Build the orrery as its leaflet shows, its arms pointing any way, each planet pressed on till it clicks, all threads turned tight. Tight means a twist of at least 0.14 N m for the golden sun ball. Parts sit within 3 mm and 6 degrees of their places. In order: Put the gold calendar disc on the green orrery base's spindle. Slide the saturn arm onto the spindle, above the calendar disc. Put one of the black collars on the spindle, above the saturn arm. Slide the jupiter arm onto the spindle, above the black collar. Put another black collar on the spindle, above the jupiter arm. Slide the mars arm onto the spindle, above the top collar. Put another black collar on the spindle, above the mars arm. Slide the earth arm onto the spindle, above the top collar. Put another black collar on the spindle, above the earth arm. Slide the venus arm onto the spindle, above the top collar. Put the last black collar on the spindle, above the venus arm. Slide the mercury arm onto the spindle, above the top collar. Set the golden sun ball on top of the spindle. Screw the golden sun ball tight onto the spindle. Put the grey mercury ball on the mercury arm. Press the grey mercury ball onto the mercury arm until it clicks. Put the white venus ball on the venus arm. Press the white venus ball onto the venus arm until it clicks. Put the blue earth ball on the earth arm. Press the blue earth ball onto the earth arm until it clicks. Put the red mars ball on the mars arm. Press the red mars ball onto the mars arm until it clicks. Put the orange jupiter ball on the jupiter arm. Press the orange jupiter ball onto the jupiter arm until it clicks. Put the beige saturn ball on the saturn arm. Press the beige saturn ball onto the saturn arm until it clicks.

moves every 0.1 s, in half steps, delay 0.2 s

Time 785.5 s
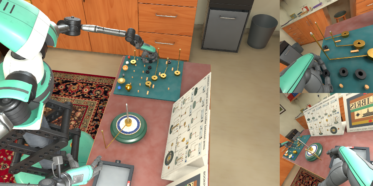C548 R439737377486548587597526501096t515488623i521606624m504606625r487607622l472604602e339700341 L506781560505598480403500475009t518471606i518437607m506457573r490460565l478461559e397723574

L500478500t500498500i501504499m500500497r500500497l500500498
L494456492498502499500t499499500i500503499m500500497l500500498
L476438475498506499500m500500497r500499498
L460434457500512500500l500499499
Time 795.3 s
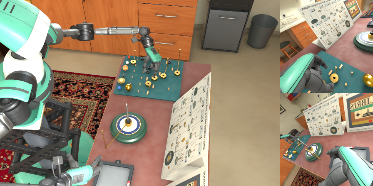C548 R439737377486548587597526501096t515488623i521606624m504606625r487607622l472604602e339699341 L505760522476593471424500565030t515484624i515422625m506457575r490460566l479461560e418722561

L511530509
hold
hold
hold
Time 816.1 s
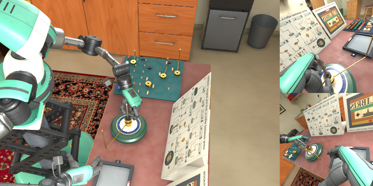C548 R439737377486548587597526501096t515488623i521606624m504606625r487607622l472604602e339700341 L477757440476593471424500565017t517475606i517431608m506457574r490459564l479461559e427731541

Lr500500502
Lt500501501i500499502
Lt501506509i499492511
Lt502519517i498478517
Lt499530516i499471514r500501500
Lt498530507i500477505
Lt498518501i501487499
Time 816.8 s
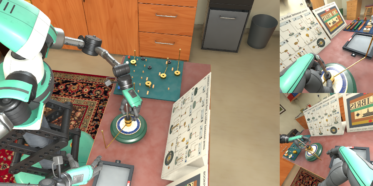C548 R439737377486548587597526501096t515488623i521606624m504606625r487607622l472604602e339700341 L477757440476593471424500565036t519487620i515415623m506457574r490459566l479461560e427731541

Lt498508498i500495498
Lt499503499
hold
L503496505t500493501i500504500
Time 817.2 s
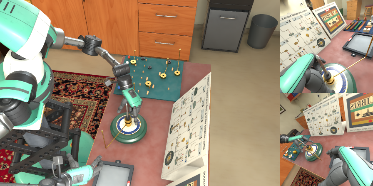C548 R439737377486548587597526501096t515488623i521606624m504606625r487607622l472604602e339700341 L477757440476593471424500565069t516512623i515398625m506457574r490460566l479461560e427731541

L514480517t500487502i500509500
L528464529502500501500t500485502i500509500
L539454537502498501500
L548450542500494500500i500507499
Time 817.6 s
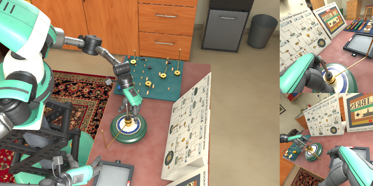C548 R439737377486548587597526501096t515488623i521606624m504606625r487607622l472604602e339700341 L479754443476593471424500565058t515504624i515407627m506457574r490460566l479461560e428729542

L561448545501488498500t500498498i500510500
L571450549501484498500t500494499i500511500
L579454552501480498500t500491500i500505500
L582458555501478498500t500495500i500501500e518458500
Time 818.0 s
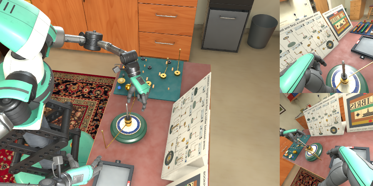C548 R439737377486548587597526501096t515488623i521606624m504606625r487607622l472604602e338700341 L491743452478593471420500560043t516495625i515417626m506457574r490460566l479461560e431722543

L581462556504476498500t500497500i500505500m500500499r500500499l500500499
L581466562504474498500t500502500i500501500m500500501r499500500l500499500
L579474568504472498500t500497500i500502500l500499500
L578480572503470497500t500496500m500500501r500500501l500500501
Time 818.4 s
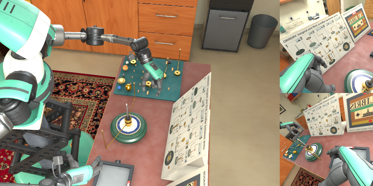C548 R439737377486548587597526501096t515488623i521606624m504606625r487607622l472604602e339699341 L509734464484594469411499546034t516488625i515422626m506457574r490460565l479461559e435715542

L573490578503470497500
L567500582504468498500i500503500m500500499
L561512587504466498500i499500500
L554522589504466498500
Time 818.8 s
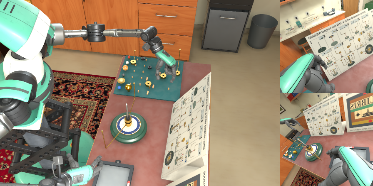C548 R439737377486548587597526501096t515488623i521606624m504606625r487607622l472604602e339699341 L525730480491594468403499526031t516485625i515422626m506457575r490460566l479461560e436710542

L546534592504466498500i500499500
L536544592504468498500e492500519
L527556590506468499500e487506523
L520562589506470499500e485512521
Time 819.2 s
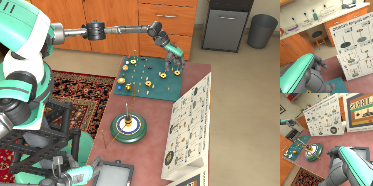C548 R439737377486548587597526501096t515488623i521606624m504606625r487607622l472604602e339699341 L536735499499595470400499501030t516485625i515423626m506457574r490460566l479461560e435710544

L511568584504472498500
L505570582503472500500
L500576575503474500500
L501574565503480500500
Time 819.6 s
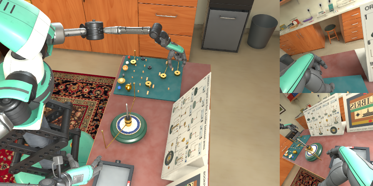C548 R439737377486548587597526501096t515488623i521606624m504606625r487607622l472604602e338700341 L540748518505596473402500479030t516485625i515423626m506457574r490460566l479461560e431714549

L504564542503488500500
L506548524
L504526508500498500500
hold
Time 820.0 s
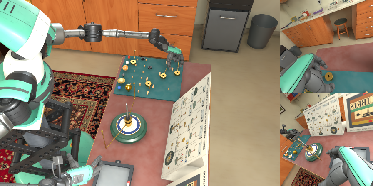C548 R439737377486548587597526501096t515488623i521606624m504606625r487607622l472604602e338700341 L541763530508597476406500467030t516485625i515423626m506457574r490460566l479461560e430718549

hold
hold
L508520506
L515538513
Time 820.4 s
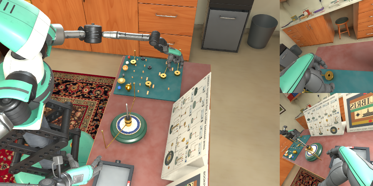C548 R439737377486548587597526501096t515488623i521606624m504606625r487607622l472604602e339700341 L541764531508597476406500467030t516485625i515423626m506457574r490460566l479461560e430718549

L517546511
L514542509t500497500i500502500
L508536506501498498500t499495499i500505499r500500499l500500499
L502530504t499498500i500502500r499500500
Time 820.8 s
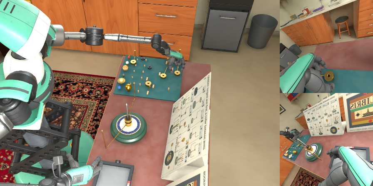C548 R439737377486548587597526501096t515488623i521606624m504606625r487607622l472604602e339700341 L544773533508597475406499467029t516484625i515423626m506457574r490460566l479461560e433719543

L500518500
L500508500t500501500
hold
Lr501500500
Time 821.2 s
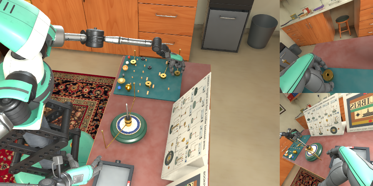C548 R439737377486548587597526501096t515488623i521606624m504606625r487607622l472604602e339700341 L544776534509597476406500466026t515481624i515425626m506457574r489460566l478461559e433720542

Lt500498500i500504500
L500502500t500496500i500506500
L500500500
L502500501t500496500i500506500m500500501
Lt500496500i500506499
Li500506499
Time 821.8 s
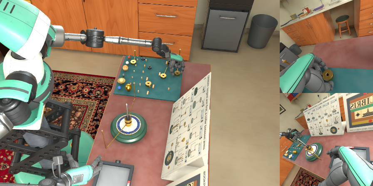C548 R439737377486548587597526501096t515488623i521606624m504606625r487607622l472604602e339700341 L544776534509597476406500466020t515478624i515430626m506457574r490460566l479461559e433720542

Lt500496500i500501500
Lt501495499i501507499m500499499
Lt501488497i502514496m500500497r500500497l500499498
Lt502483495i503520494l501500497
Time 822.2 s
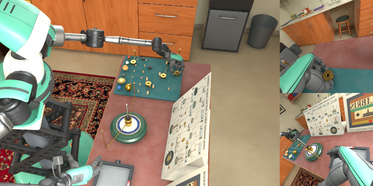C548 R439737377486548587597526501096t515488623i521606624m504606625r487607622l472604602e339700341 L544776534509597476406500466017t515476624i515432626m506457574r490460566l479461559e433720542

Lt501483495m500500497l501499497
Lt501482495m500500497r500500497l501499498
L500498500m500500497l500500498
L500480500t502482495m500500497r500500497l500500498
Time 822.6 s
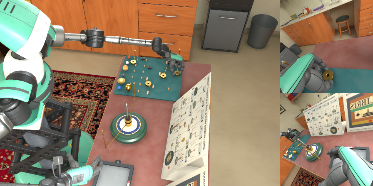C548 R439737377486548587597526501096t515488623i521606624m504606625r487607622l472604602e339700341 L544776534509597476406500466015t515475624i516434625m506457571r491460563l479460556e433720542

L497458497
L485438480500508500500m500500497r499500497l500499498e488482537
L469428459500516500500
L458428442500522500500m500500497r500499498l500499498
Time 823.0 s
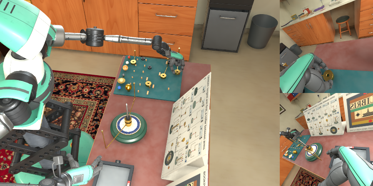C548 R439737377486548587597526501096t515488623i521606624m504606625r487607622l472604602e339700341 L544770533509597476406500466015t515475624i516434625m506457568r491460560l479460554e431718546

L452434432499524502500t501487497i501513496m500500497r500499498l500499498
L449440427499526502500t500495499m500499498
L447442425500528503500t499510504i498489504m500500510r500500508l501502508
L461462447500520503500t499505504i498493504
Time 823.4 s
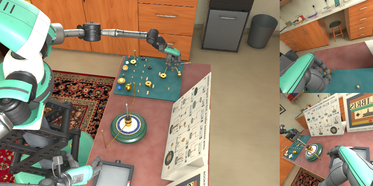C548 R439737377486548587597526501096t515488623i521606624m504606625r487607622l472604602e339700341 L535754520506597475402501481000t516461621i518449621m506456564r490459557l478459552e427716554

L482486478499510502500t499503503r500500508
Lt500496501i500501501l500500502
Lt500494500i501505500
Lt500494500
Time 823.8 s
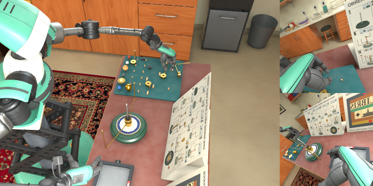C548 R439737377486548587597526501096t515488623i521606624m504606625r487607622l472604602e339700341 L528747511502597475400500493002t515466624i516442625m506457574r490460566l479461560e426716555

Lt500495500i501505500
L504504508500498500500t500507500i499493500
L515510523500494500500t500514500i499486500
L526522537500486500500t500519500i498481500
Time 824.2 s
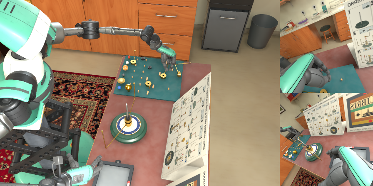C548 R439737377486548587597526501096t515488623i521606624m504606625r487607622l472604602e339700341 L528748512502597474400500493000t515460625i517446626m506457574r490460566l479461560e426716555

L533534548500476500500t500518500i499482500
L535542552500472500500
L533546551498472499500
L525546539501476498500i500498500
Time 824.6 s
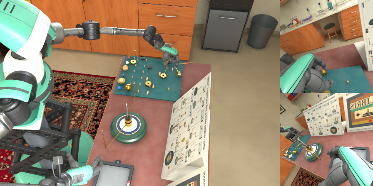C548 R439737377486548587597526501096t515488623i521606624m504606625r487607622l472604602e339700341 L534753520504597475402499480024t515480625i515426626m506456574r490460566l479461560e428717553

L513544521501486498500
L505534507
hold
hold
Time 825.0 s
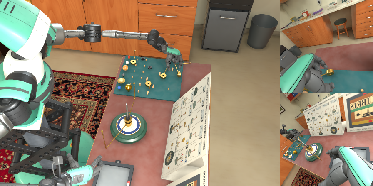C548 R439737377486548587597526501096t515488623i521606624m504606625r487607622l472604602e338700341 L539762527508597475405500467029t515484625i515423626m506456574r490460566l479461560e429719550

hold
hold
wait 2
L500514500
L498524499
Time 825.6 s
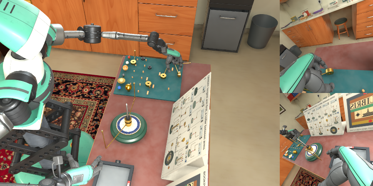C548 R439737377486548587597526501096t515488623i521606624m504606625r487607622l472604602e339700341 L539763527508597476405500467029t515484625i515423626m506456574r490460566l479461560e429719550

L498524499
L500518500
L500516500
L500514500
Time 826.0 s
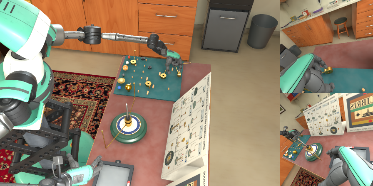C548 R439737377486548587597526501096t515488623i521606624m504606625r487607622l472604602e339700341 L539767527508597476405500467029t515484625i515423626m506456574r490460566l479461560e428720549

hold
hold
L497506500
L496504499i500499500
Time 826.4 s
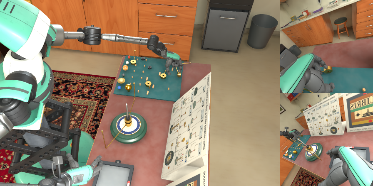C548 R439737377486548587597526501096t515488623i521606624m504606625r487607622l472604602e339700341 L539768527509597476405500467029t515484625i515423626m506456574r490460566l479461560e428721549

L491504498
L488504498
L487504497
L487504497
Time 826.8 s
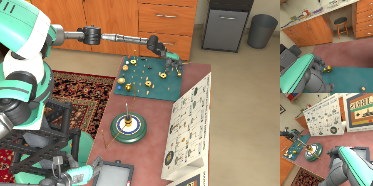C548 R439737377486548587597526501096t515488623i521606624m504606625r487607622l472604602e339700341 L538768527509597476405501467030t515484625i515421626m506456574r490460566l479461560e427721551

L484506497
L484506497i500502500
L486506499
L488506498
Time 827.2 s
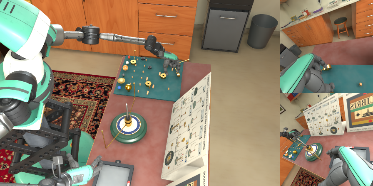C548 R439737377486548587597526501096t515488623i521606624m504606625r487607622l472604602e339700341 L535768526509597476406501467030t515484625i515422626m506456574r490460566l479461560e425722553

L488506498e493494512
L488506498
L491504498i500499500
L494506501
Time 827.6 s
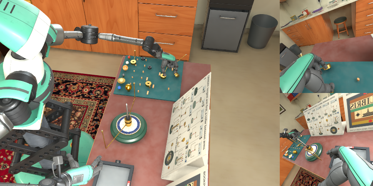C548 R439737377486548587597526501096t515488623i521606624m504606625r487607622l472604602e339699341 L532769526509597476406500467029t515484625i515423626m506456574r490460566l479461560e423722555

hold
hold
hold
hold
